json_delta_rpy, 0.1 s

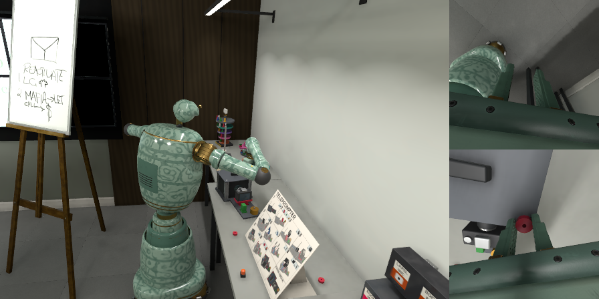R 418 -314 157, 0 0 -100, 99 -13 0, 24. L 334 357 53, -1 0 -100, 98 -18 -1, 32. Base. Camera -947 -1205 919, 73 59 -35, 64 -77 4

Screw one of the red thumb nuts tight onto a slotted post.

{"right": {"position": {"x": 0.2, "y": 0.3, "z": 0.0}, "rotation": {"roll": 0.0, "pitch": 0.0, "yaw": -5.4}, "grip": 0.12}}
